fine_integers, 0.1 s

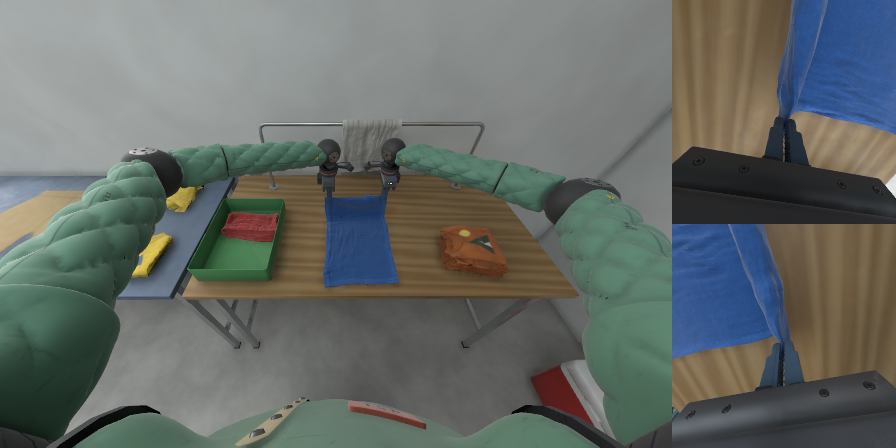R 887 -204 120, 1 1 -100, 100 1 1, 4. L 877 27 121, 1 1 -100, -100 0 -1, 4. Base. Head 0 46. Camera 149 -2 729, 69 0 -73, 0 -100 0
88742,-20409,12007,22064,22280,219,441,87702,2669,12098,-22186,22077,-71,436,0,0,0,-2,8026

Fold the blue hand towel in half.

86243,-20510,14528,22029,22246,317,425,85195,2574,14645,-22097,21989,-244,405,0,2,4,-1,8021
